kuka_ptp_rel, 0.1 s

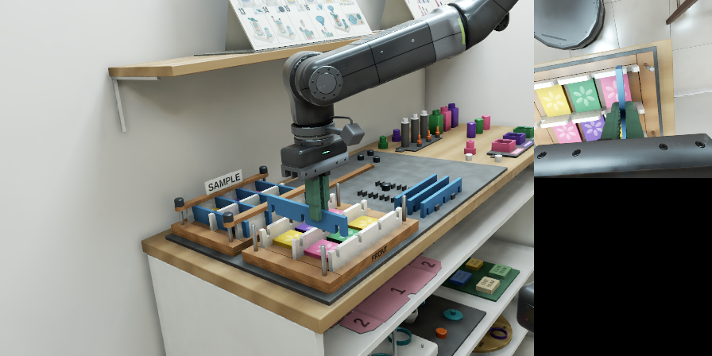R joints -74 33 72 0 76 57, 266 490 114, 0 -1 -100, -30 95 -1, 7. Torso joints 327. Base. Camera -386 845 414, 88 -36 -30, -40 -91 -9

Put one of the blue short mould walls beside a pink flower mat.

PTP_REL {A1 -0.33, A2 0.46, A3 -0.50, A4 0.18, A5 -0.11, A6 -0.96}
GRIP(0.3)
